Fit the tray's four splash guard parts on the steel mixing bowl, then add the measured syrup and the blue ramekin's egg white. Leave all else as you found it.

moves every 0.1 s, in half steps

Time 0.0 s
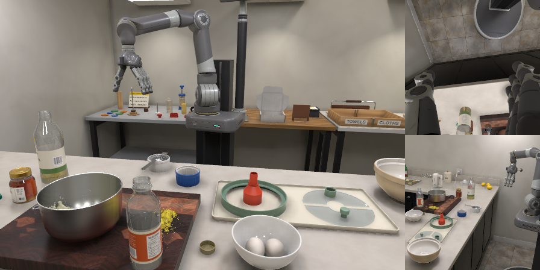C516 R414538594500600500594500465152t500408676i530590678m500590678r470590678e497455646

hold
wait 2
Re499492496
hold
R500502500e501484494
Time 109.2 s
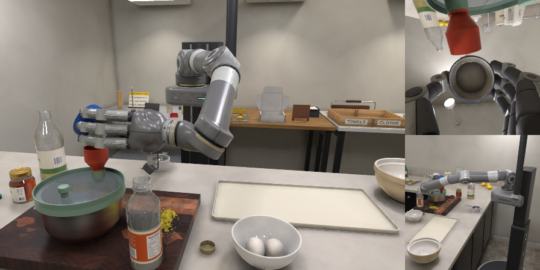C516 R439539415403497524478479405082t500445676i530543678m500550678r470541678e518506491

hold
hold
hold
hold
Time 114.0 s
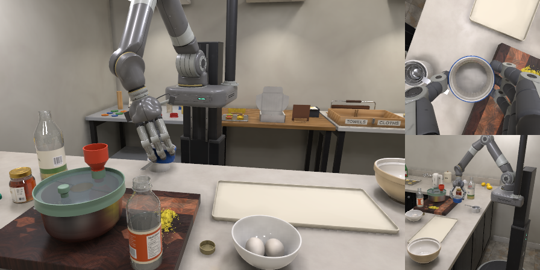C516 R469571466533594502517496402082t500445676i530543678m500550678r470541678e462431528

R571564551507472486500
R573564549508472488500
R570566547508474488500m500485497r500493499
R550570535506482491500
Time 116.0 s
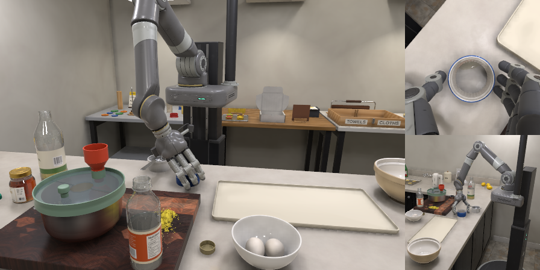C516 R488599480541589518541500409110t500431676i530563678m500564678r470562678e456449512

hold
Rt500501500i500502500
hold
hold
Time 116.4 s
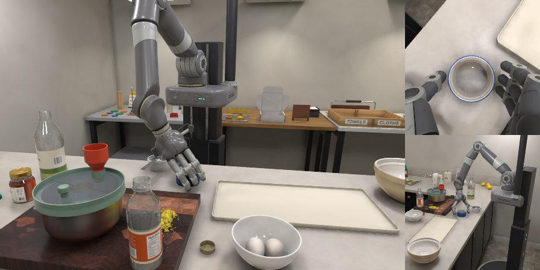C516 R488599480541589518541500409110t500432676i530565678m500565678r470565678e456449512

hold
R500492500
R500474502
R500450502
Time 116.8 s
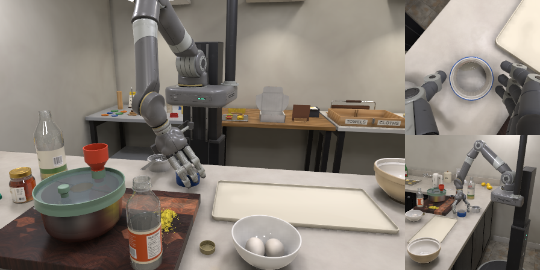C516 R489595480541589518541500409110t500432676i530565678m500565678r470565678e457447513

R500428500
R500416500
R500414500e529444545
R500420500
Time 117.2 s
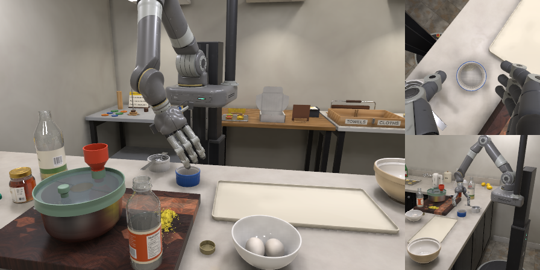C516 R488577480541589518541499409110t500432676i530565678m500565678r470565678e461435523

R502436500
R500458500
R500480500
hold
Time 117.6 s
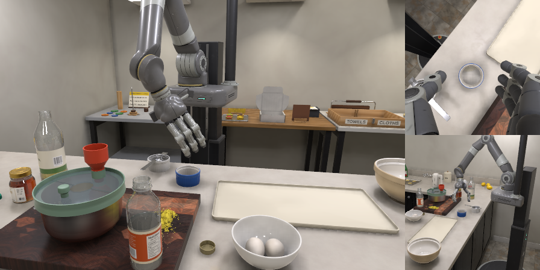C516 R488569480541589518541499409110t500432676i530565678m500565678r470565678e464430529

hold
hold
hold
hold
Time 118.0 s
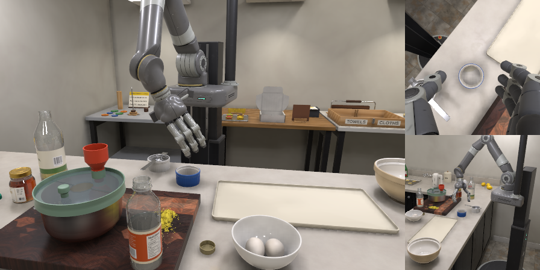C516 R489569480541589518541500409110t500432676i530565678m500565678r470565678e464430529

hold
hold
hold
hold
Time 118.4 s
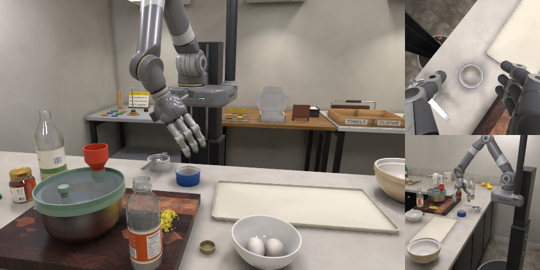C516 R489569480541589518541500409110t500432676i530565678m500565678r470565678e464430529

hold
hold
hold
hold
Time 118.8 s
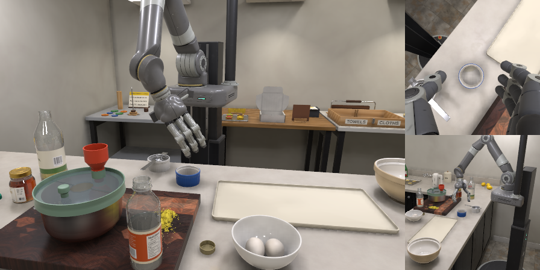C516 R489569480541589518541500409110t500432676i530565678m500565678r470565678e464430529

hold
hold
hold
hold
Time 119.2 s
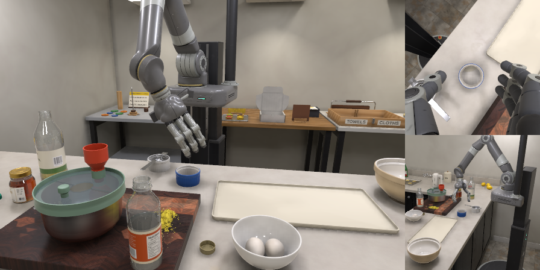C516 R489569480541589518541500409110t500432676i530565678m500565678r470565678e464430529

hold
hold
hold
hold
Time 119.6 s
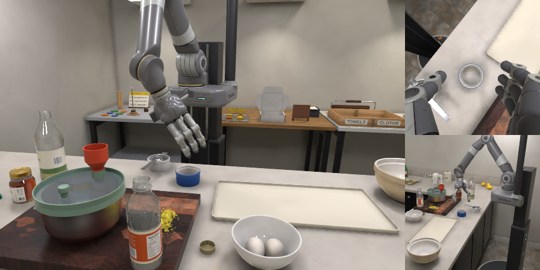C516 R489569480541589518541500409110t500432676i530565678m500565678r470565678e464430529

hold
hold
hold
hold
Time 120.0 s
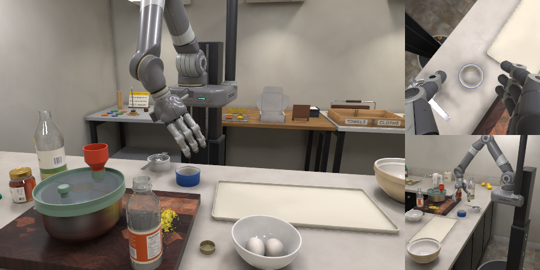C516 R489569480541589518541500409110t500432676i530565678m500565678r470565678e464430529

hold
hold
hold
hold
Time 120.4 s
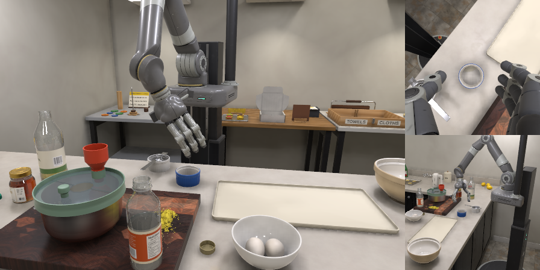C516 R489569480541589518541500409110t500432676i530565678m500565678r470565678e464430529

hold
hold
hold
hold
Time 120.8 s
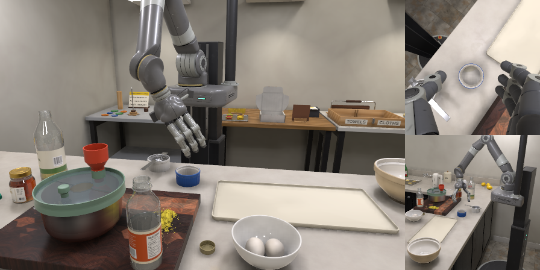C516 R489569480541589518541500409110t500432676i530565678m500565678r470565678e464430529

hold
hold
hold
hold
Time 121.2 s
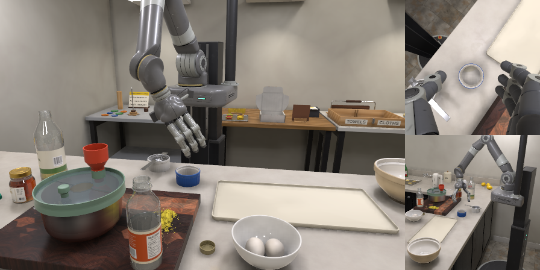C516 R489569480541589518541500409110t500432676i530565678m500565678r470565678e464430529

hold
hold
hold
hold
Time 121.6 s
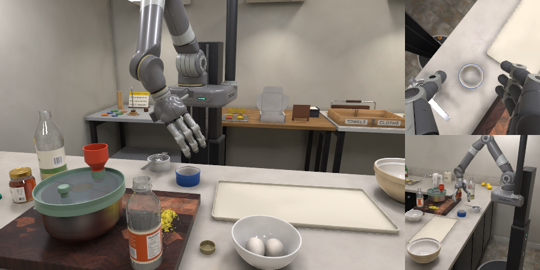C516 R489569480541589518541500409110t500432676i530565678m500565678r470565678e464430529

hold
hold
hold
hold
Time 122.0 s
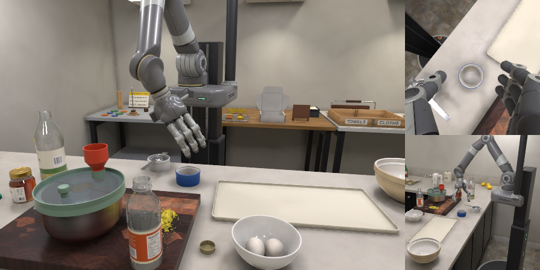C516 R489569480541589518541500409110t500432676i530565678m500565678r470565678e464430529

hold
hold
hold
hold
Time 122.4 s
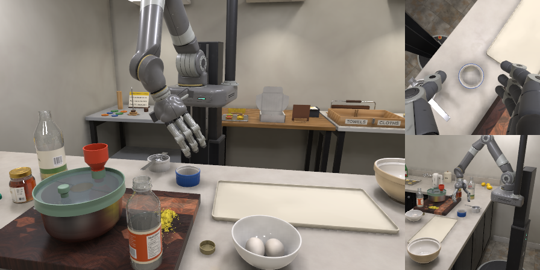C516 R489569480541589518541500409110t500432676i530565678m500565678r470565678e464430529

hold
hold
hold
hold
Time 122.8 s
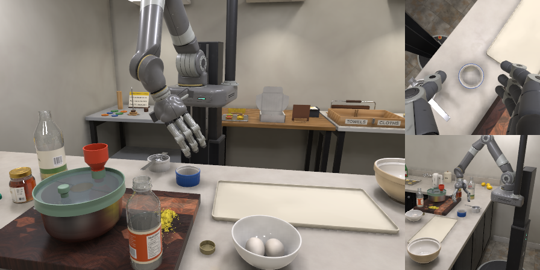C516 R489569480541589518541500409110t500432676i530565678m500565678r470565678e464430529

hold
hold
hold
hold
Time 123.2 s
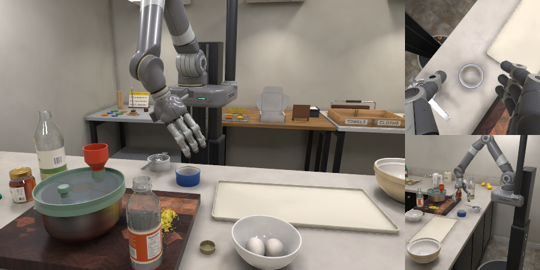C516 R489569480541589518541500409110t500432676i530565678m500565678r470565678e464430529

hold
hold
hold
hold
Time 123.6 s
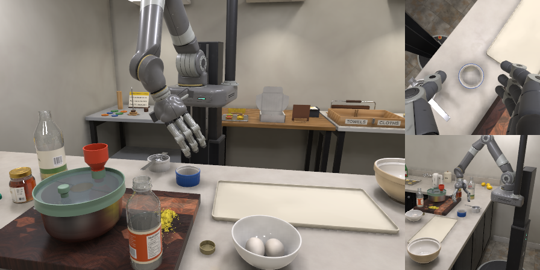C516 R489569480541589518541500409110t500432676i530565678m500565678r470565678e464430529

hold
hold
hold
hold
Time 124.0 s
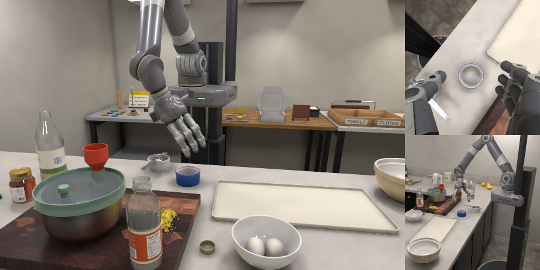C516 R489569480541589518541500409110t500432676i530565678m500565678r470565678e464430529

done
